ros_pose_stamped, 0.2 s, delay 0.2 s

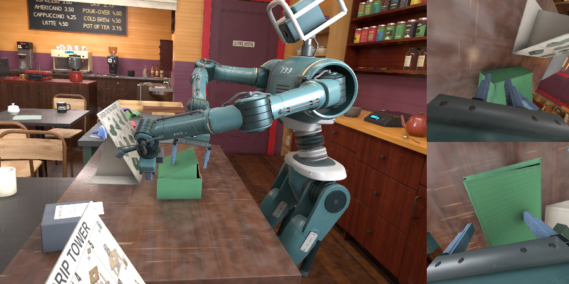R 432 -5 102, 13 -2 -99, 99 -2 13, 107. L 573 106 105, -2 -64 -77, -5 -77 64, 30. Base. Camera 551 1128 462, -17 -96 -24, -98 16 6
right_pose: {position: {x: 0.4321, y: -0.0045, z: 0.1024}, orientation: {x: 0.713, y: 0.699, z: 0.039, w: 0.050}}
right_gripper: {position: 0.1072}
left_pose: {position: {x: 0.5727, y: 0.1063, z: 0.1054}, orientation: {x: 0.941, y: -0.027, z: 0.000, w: 0.338}}
left_gripper: {position: 0.0299}
base: {forward: 0.0000, left: 0.0000, turn_left: 0.000}

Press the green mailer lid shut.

right_pose: {position: {x: 0.4237, y: -0.0051, z: 0.0831}, orientation: {x: 0.712, y: 0.699, z: 0.033, w: 0.050}}
right_gripper: {position: 0.1100}
left_pose: {position: {x: 0.5796, y: 0.1545, z: 0.1329}, orientation: {x: 0.964, y: -0.146, z: 0.058, w: 0.214}}
base: {forward: -0.0001, left: 0.0000, turn_left: 0.000}
